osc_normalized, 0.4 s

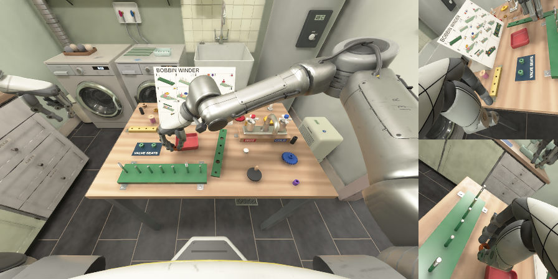R 456 126 111, -2 2 -100, 3 100 2, 9, tips 16 38 134, 26 63 136, 7 64 136, -11 45 62. L 518 509 202, 0 -1 -100, -58 82 -1, 5, tips 16 -36 134, 17 -66 135, 7 -47 80, -11 -44 71. Base. Head 0 48. Camera 134 3 511, 67 0 -75, 0 -100 0

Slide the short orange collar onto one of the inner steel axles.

[0.010, -0.011, -0.003, 0.000, 0.000, 0.000, 1.00, 0.000, 0.000, 0.000, 0.003, -0.008, -0.005, 0.000, 0.000, 0.000, 0.000, 0.008, -0.006, 0.013, -0.013, 0.001, 0.003, 0.003, 0.000, 0.91, 0.000, 0.000, 0.000, 0.000, 0.000, 0.000, 0.000, 0.000, 0.000, 0.000, 0.000, 0.000, -0.075, 0.075, 0.000, 0.000, 0.000]
